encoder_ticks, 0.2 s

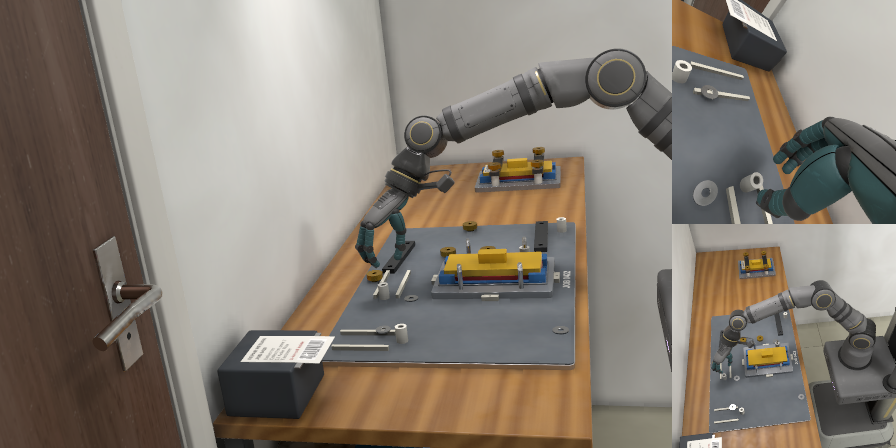R joints 20 38 26 74 10 42 -45, 620 48 844, -1 0 -100, 81 59 -1, 29, tips 13 18 104, 18 60 106, 3 60 106. Torso joints 389. Base. Camera 285 1287 1338, 30 -90 -31, -95 -27 -14
2272,2478,2338,2887,2165,2530,1536,29,13,18,104,18,60,106,3,60,106,389,0,0,2048

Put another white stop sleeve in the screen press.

2256,2508,2336,2843,2157,2542,1532,29,13,18,104,18,61,106,3,60,106,389,0,0,2048
